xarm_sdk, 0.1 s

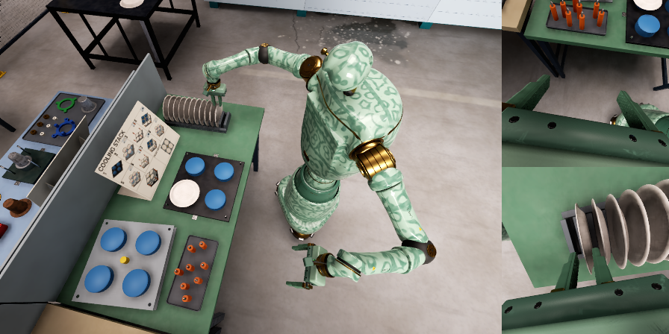R 482 -469 149, 3 8 -100, 88 -47 -1, 24. L 420 446 240, 58 -27 -76, -53 -84 -11, 110. Base. Camera 574 502 1127, -13 -47 -87, -95 30 -2
right.set_servo_cartesian([481.7, -468.6, 148.8, -179.5, -5.0, 62.1])
right.set_gripper_position(182)
left.set_servo_cartesian([420.0, 445.7, 239.7, -171.9, -39.4, -37.7])
left.set_gripper_position(850)
base.move(0.0, 0.0, 0.0)

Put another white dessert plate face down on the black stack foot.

right.set_servo_cartesian([481.2, -469.1, 149.3, -179.1, -5.3, 62.0])
right.set_gripper_position(0)
left.set_servo_cartesian([420.0, 445.9, 239.6, -171.9, -39.4, -37.7])
